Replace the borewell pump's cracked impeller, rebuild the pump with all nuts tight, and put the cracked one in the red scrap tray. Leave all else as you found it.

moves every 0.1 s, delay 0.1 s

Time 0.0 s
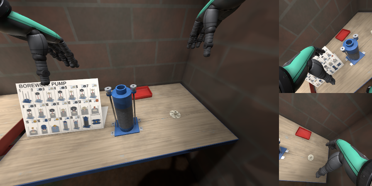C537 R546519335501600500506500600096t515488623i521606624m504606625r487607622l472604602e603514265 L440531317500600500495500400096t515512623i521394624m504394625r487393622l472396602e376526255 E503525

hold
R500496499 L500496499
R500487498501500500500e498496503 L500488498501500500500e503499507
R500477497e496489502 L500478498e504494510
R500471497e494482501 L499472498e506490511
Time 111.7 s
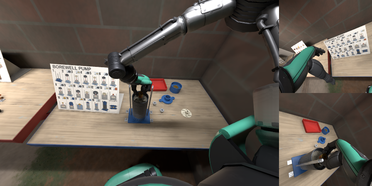C547 R502589334509600497557497582016t520531624i524562625m505562625r490540561l479540555e561502310 L407529298501600500534500406096t515512623i521394624m504394625r487393622l472396602e374535225 E480540

R501500498500439502500t494526490r500501497l500500498e574534494
R501500498500438502500l500501498e577543485
R501499499501438501500
R502499499501443501500i499490497m499486494r500501498l500501499
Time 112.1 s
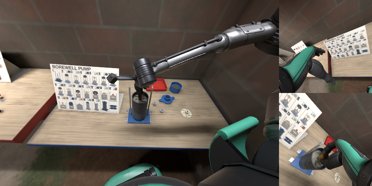C547 R502589333508600504473498596016t517531624i523561624m506563625r490541558l479540552e590516304 L407529298500600500534500406096t515512623i521394624m504394625r487393622l472396602e374535224 E480540

R501499500501450502500
R501499501500454502500
R501499501499457502500i498492497r499502499l500501499
R501499502499460502500
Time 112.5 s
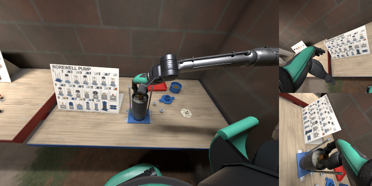C547 R502590333504600509421498561016t515531624i524560624m506564625r490542556l478541551e601523297 L407529298500600500534500406096t515512623i521394624m504394625r487393622l472396602e374535225 E480540

R500498502500462502500e505516499
R500498503500461502500e500521506
R500498503500458502500e493522511 Le501502503
R499498503500455501500
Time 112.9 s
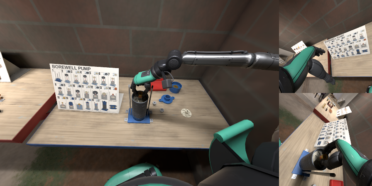C547 R503589333498600509400498502016t515530624i523560624m506563625r489543556l478542550e602531297 L407528298500600500534500406096t515512623i521394624m504394625r487393622l472396602e374535225 E480540

R499498503500450501500
R499498504499444501500
R498498504499440501500
R498497504499439501500
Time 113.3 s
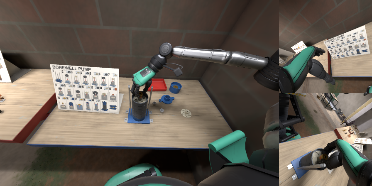C547 R503590334493600505425498433016t516531624i523561624m506563625r489543556l478542550e589534308 L407529298500600500534500406096t515512623i521394624m504394625r487393622l472396602e374536226 E480540

R497497503499439501500e445499528
R497498503499439501500e444492523 Le500497498
R497498502500438500500
R496498501500439500500t498525490i499490497m500484493e451494512
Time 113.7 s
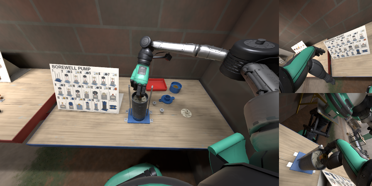C547 R503589334491599496503496400016t516532624i523562625m506564626r489543556l478542550e568532317 L407529298500600500534500406096t515512623i521394624m504394625r487393622l472396602e373535224 E480540

R496498501500439500500e456486507
R497498500500440500500e463475502
R498498499500458499500e476477499
R499498499500482499500
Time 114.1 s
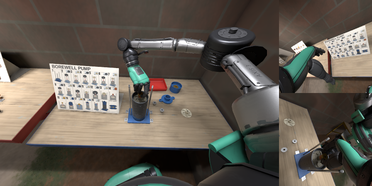C547 R502589334496600491577497437016t515531624i524561625m507564626r489543556l478542550e555525318 L407529298500600500534500406096t515512623i521394624m504394625r487393622l472396602e374535224 E480540

hold
hold
R499498498500501500500t499515495i499495498m499489496
R499497497500504500500t500503500i500499500m500498500
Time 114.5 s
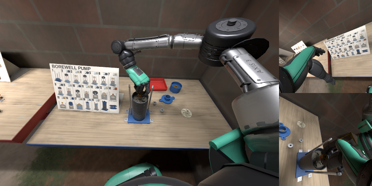C547 R502589334498600491582497442016t514531624i524560625m507565626r489543556l478542550e554524318 L407529298500600500534499406096t515512623i521394624m504394625r487393622l472396602e374535224 E480540

R499497497500513500500t500499500i500501500m500501500
R500497498500525500500i500502500m500502500
R500498498500540500500t500499499i500502499m500502499e517503499
R500499499500552500500t500499500i500502500m500502500
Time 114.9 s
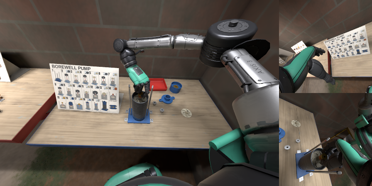C547 R502588333495600492565497424021t515528624i525564625m507566626r489543556l478542550e558526318 L407529298500600500534500406096t515512623i521394624m504394625r487393622l472396602e374535224 E480540

R501499499499557500500t500497500i500503500m500503500e536502494
R502500499499559500500i499502500
R501499499500559500500e549501485
R500499498500559500500r500499502l500499501
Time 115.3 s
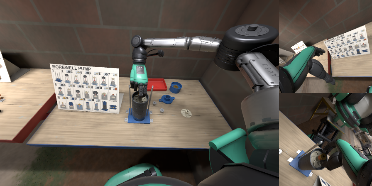C547 R502589334492600497500497400027t514526624i525566625m507569626r489543556l478542550e570527316 L407529298500600500534500406096t515512623i521394624m504394625r487393622l472396602e374535224 E480540

R500499497499559500500i500501500m500499499r500498506l501498505e552500475
R500499498499559501500r500498504l501498504
R500500498500558501500r500498506l501499505e543499468
R499499499500556500500t501500500r500499505l500499504
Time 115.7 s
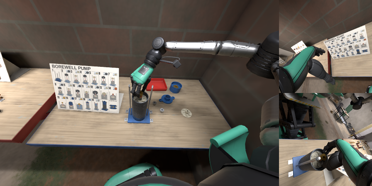C547 R502588333493600505419497442028t514525624i524568625m507569625r490541560l478540555e595526303 L407529298500600500534499406096t515512623i521394624m504394625r487393622l472396602e374535224 E480540

R499499498500550500500i499500500m499500500l500500504
R499501498500543501500
R498499502501540501500l501500501
R497499506500539500500e507501493
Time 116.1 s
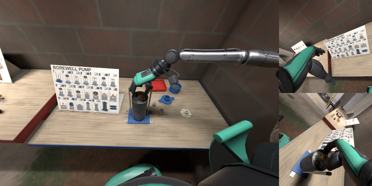C546 R502590333497600508400497498027t515525624i524568625m508566625r490540565l478539559e602527297 L407530299500600500534500406096t515512623i521394624m504394625r487393622l472396602e373536225 E480540

R496500506500540499500m498502500e502507500
R498501502500540499500e497510506
R500499500501543499500r500500501
R501498499501546499500m501500500
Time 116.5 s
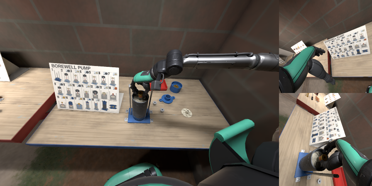C547 R502588333502600508419497558028t515525624i523568625m506569626r490540565l479539559e603528296 L407529298501600499534499406096t515512623i521394624m504394625r487393622l472396602e374535224 E480540

R500500500501551498500
R499500503500555498500e452484534
R499501503500558498500
R500500502501559498500e439489530
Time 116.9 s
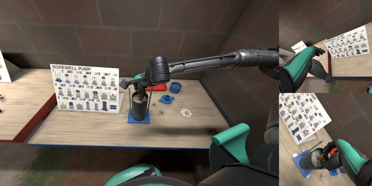C547 R502589334506600505469498595028t515525624i523568625m507569626r490540566l479539559e591525306 L407529298500600500534500406096t515512623i521394624m504394625r487393622l472396602e373535225 E480540

R501499501501559498500e440493525
R501499500500558497500e440481514
R501501500499558497500e442469505
R501500501500559498500e450470499
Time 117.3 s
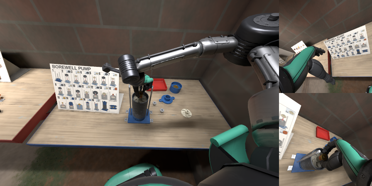C547 R502588333508600497559498581028t515525624i523568625m507569626r490540566l479539559e562515315 L407529298500600500534500406096t515512623i521394624m504394625r487393622l472396602e374535225 E480540

R501498501500549498500e465482498
R501500500500526498500
R501499500500508499500
hold
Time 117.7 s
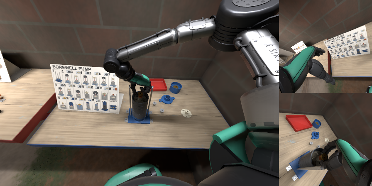C547 R502589334507600493592497539028t515525624i523568625m507569626r490540566l479539559e553512315 L407530298500600500534500406096t515512623i521394624m504394625r487393622l472396602e374535224 E480540

hold
hold
R499500500500499500500t500502500m500497500
R500500500500498500500t500505500i500497501m500494500
R500500500500497500500
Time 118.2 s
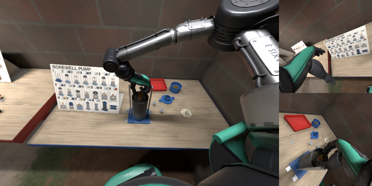C547 R502589334507600493592496538027t515525624i523568625m507568626r490540566l479539559e553512315 L407529298500600500534500406096t515512623i521394624m504394625r487393622l472396602e374535224 E480540

R500500500500496500500t500501500i500496500m500494500
R500500500500492500500i500496500m500498500
R500500500500484500500t501511497i500495498m499495497r500500499l500500499
R500500500500467501500t502522493i499491497m499491495r500500497l500500497e516489494
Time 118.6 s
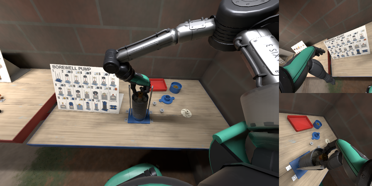C547 R502589334507600494589496544021t515527625i524564626m507563626r490540566l479539559e553512315 L407529298500600500534500406096t515512623i521394624m504394625r487393622l472396602e374535224 E480540

R500500499500451501500t502529489i498488495m499487494
R501499499500443501500t502525491i498490496m500489495r500500497l501501497
R501499499500441501500t502527490i498489496m500488495r500500497e550496486
R500500498500440501500l501501498e560509484
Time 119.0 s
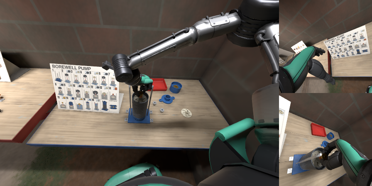C547 R502589334509600499538497593017t516530624i523562625m506562625r490540562l479540556e570507310 L407529298501600500534500406096t515512623i521394624m504394625r487393622l472396602e374535225 E480540

R499499498500440501500t501527490r500500497l500500498e568530482
R500499498500442501500t501526490l500500498
R500499498500444502500m499487494r500501497l500500498
R499499498500449502500
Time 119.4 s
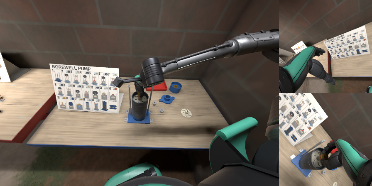C547 R502589333508600506465498594017t516530624i523562625m506562625r490540559l479540554e589516304 L407529298500600500534500406096t515512623i521394624m504394625r487393622l472396602e373535224 E480540

R499499499500454502500r500501498l500501498
R500499499500458501500
R499498499500460501500
R499498500500461501500t502526490r500501499l500501500e505514499
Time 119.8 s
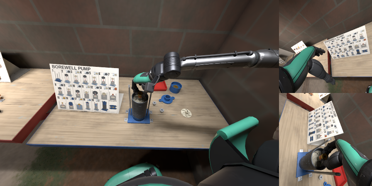C547 R502589333502600509414498551017t515530624i523562625m506562625r490541557l478541551e602524295 L407529298500600500534500406096t515512623i521394624m504394625r487393622l472396602e373535224 E480540

R499498500500461502500e501520505
R500498500500458501500e494522510 Le500502501
R499498500500455501500
R499498500500450501500
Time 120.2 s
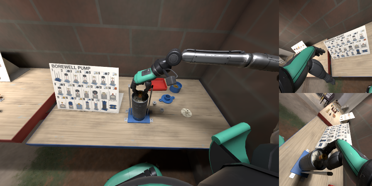C547 R502589333497600509400497497017t515530624i523562625m506562625r490542556l478542551e603531296 L407529298500600500534499406096t515512623i521394624m504394625r487393622l472396602e374535225 E480540

R499498500500445501500
R499497501500441500500
R499497501500440500500
R499498501500440500500t499526490r500501499e449500527
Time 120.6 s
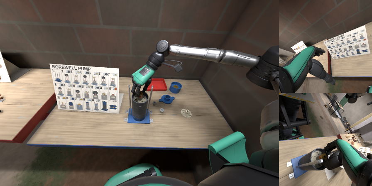C547 R502589334491600504430497429017t516530624i523562625m506561625r490542556l478542551e590534307 L407529298500600500534500406096t515512623i521394624m504394625r487393622l472396602e374536225 E480540

R499498501500440500500e445494524
R499498501500440499500
R499498501500439499500e451494513
R499498501501439499500e456486508
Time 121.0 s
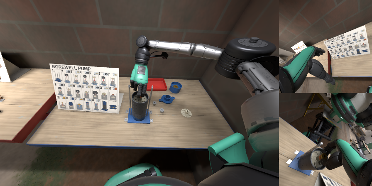C547 R502589333491599495518496402017t516530624i523562625m506562625r490543556l478542551e566533318 L407529298500600500534500406096t515512623i521394624m504394625r487393622l472396602e374536225 E480540

R499498501501440499500e462476503
R499498500501451498500e471476500
R499498500501473498500
R500498500
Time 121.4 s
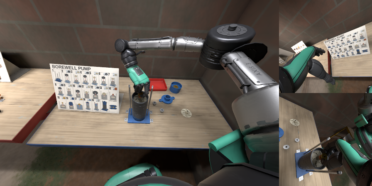C547 R502589334496599490577497436017t516531624i524563625m506562625r490543556l478542551e556526319 L407529298500600500534500406096t515512623i521394624m504394625r487393622l472396602e374536225 E480540

hold
hold
Rt498518494i499491497m500490496l500500499
Rt498513496i499493498m500492497
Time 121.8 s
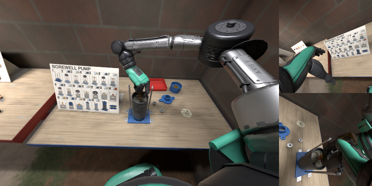C547 R502589333497600491581497442017t515531624i523563625m506562625r490543556l478542551e555525318 L407529298500600500534499406096t515512623i521394624m504394625r487393622l472396602e374536225 E480540

Rt499505499i499497500m500497499l501500500
R500497499500502500500t501500500i500501500m500500499l500500501
R500497499500512500500t501500500i500501500m500501500
R500497499500524500500t500499499i500502499m500501499
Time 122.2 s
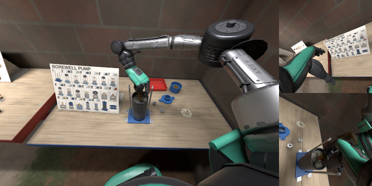C547 R502589333497600491580497440020t515529624i524564625m506564625r490543555l478542551e555525318 L407529298500600500534500406096t515512623i521394624m504394625r487393622l472396602e374536225 E480540

R501499499500538500500t500499500i500502500m500502500e516502499
R501499500500550499500t500497500i500503500m500503500
R501499499499557499500
R501500498499559500500i500501500m500502500r500499502l500500501e544502490
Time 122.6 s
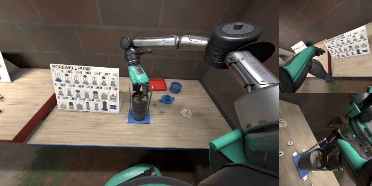C547 R502588334494600494533497406025t515526624i524567625m506567625r490543555l478542551e565527317 L407529298500600500534500406096t515512623i521394624m504394625r487393622l472396602e374536225 E480540

R501500498500559500500r500499504l501497503
R501499498500559500500r500497505l501499503
R501500498500559501500r500498506l501498505e553501475
R500500498500559501500r500500504l501499504
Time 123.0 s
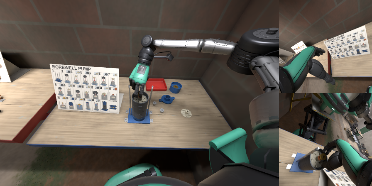C547 R502588333492600501451497413027t515525624i524568625m506568625r490540560l478540554e585528310 L407529298500600500534499406096t515512623i521394624m504394625r487393622l472396602e374536225 E480540

R499500498500558500500r500501503l501499504
R499500498500556500500m501500500r500500502e537499470 Le500500500
R499499498500550501500r500500502
R499499498501544501500
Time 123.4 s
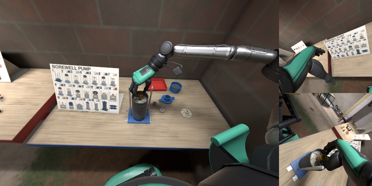C547 R502589334496600507406498467028t515525624i524568625m506568625r490541564l479539559e598527301 L407529298500600500534499406096t515512623i521394624m504394625r487393622l472396602e374536225 E480540

R498499502501541501500m499501500
R497500505500540500500m497503500e506502494
R496500506500540499500e502508500 Le500500500
R498501502500540498500i500501500m499501500e497509505 Le500500500
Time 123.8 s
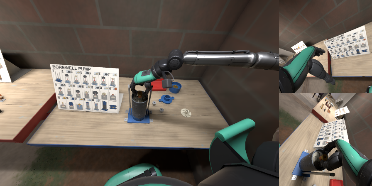C547 R502588333498600509403496526028t515525624i524568625m507568625r490541565l479539559e604527295 L407529298500600500534500406096t515512623i521394624m504394625r487393622l472396602e373536226 E480540

R500500500500543499500
R501499499501547499500
R500500500501551499500
R499500502501554498500e453485534
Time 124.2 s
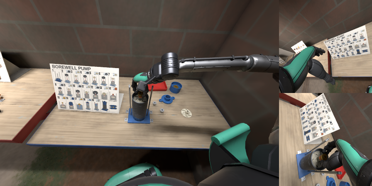C547 R502588333504600507436498577029t515525624i524569625m506569625r490541565l479539559e600528299 L407529298500600500534500406096t515512623i521394624m504394625r487393622l472396602e374536225 E480540

R499500503501557498500
R500499502501559498500e439488531
R500500500500559498500r500499501e439489525
R500500500500558497500e438476514
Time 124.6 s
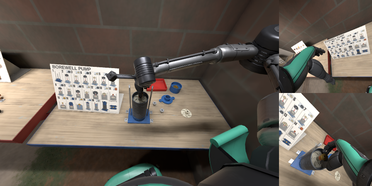C547 R502588333507600501511498599029t515525624i524569625m506569625r490541565l479539559e580524312 L407529298500600500534499406096t515512623i521394624m504394625r487393622l472396602e374536225 E480540

R501500501500559497500e441467505
R502500501500559497500e448467498
R501499500500548498500e461475495
R500499500500526499500
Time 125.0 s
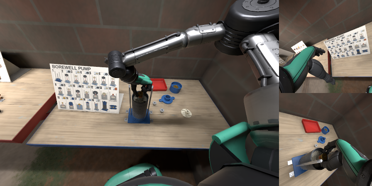C547 R502589333507600495581497558029t515525624i524569625m506569625r491540566l479539559e557513315 L407529298500600500534500406096t515512623i521394624m504394625r487393622l472396602e374536225 E480540

R501499501500508499500
R501500500
hold
Rt500504500i500496500m500495500
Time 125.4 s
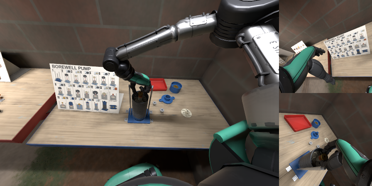C547 R502588333507600493593497538029t515525624i524569625m506569625r491540566l479539559e552510314 L407529298500600500534500406096t515512623i521394624m504394625r487393622l472396602e374536225 E480540

R500500500500499500500
R500500500500498500500t500504500i500495500m500495500
R501500500500497500500t500499500i500495500m500495500
R501500500500495500500i500495500
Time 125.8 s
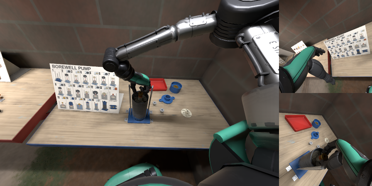C547 R502589333507600493592496539021t515528624i524565625m506564625r491540566l479539559e552510314 L407529298500600500534500406096t515512623i521394624m504394625r487393622l472396602e374536225 E480540

R500500500500490500500t501509498i499497499m500497498r500500499
R500500499500477500500t502521493i498494497m500494496r500500497l500500498
R500500499500459501500t503530489i498490495m500490494e521491494
R500500499500447501500t502527490i498488496m500489495r500500497l501500497
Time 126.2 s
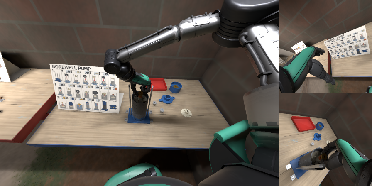C547 R502589333508600495579496561017t516529624i523562625m506562624r491540564l479539558e557508313 L407529298500600500534499406096t515512623i521394624m504394625r487393622l472396602e374535225 E480540

R501499499500442501500r500500497e543492488
R500500499500441501500l501500498
R500500498499440501500r500500497l500500498e565520484
R499499498499441501500l500500498e573537481
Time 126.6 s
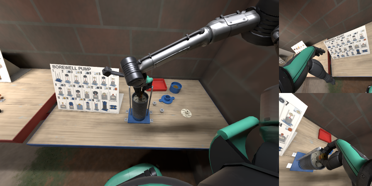C547 R502589334509600502508497600017t516530624i523563625m506562624r491540561l480539555e578509308 L407529298500600500534500406096t515512623i521394624m504394625r487393622l472396602e374536225 E480540

R500499498500442502500t501525491r499500497l500500498
R500499498501445502500
R499499498501451501500r500501498l500501498e534518476
R499499498500457501500
